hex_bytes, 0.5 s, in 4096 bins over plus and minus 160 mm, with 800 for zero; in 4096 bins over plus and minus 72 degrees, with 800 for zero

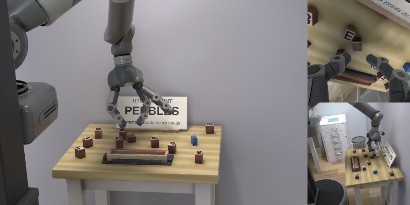R -90 514 1543, 9 97 -20, 97 -5 23, 32, tips 0 -29 176, 30 126 155, 0 26 178, -30 126 155. Camera 587, -1 29 96, 100 3 0

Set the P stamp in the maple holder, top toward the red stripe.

8617E98277E77E9780CAE800800800800800800800800800800800800
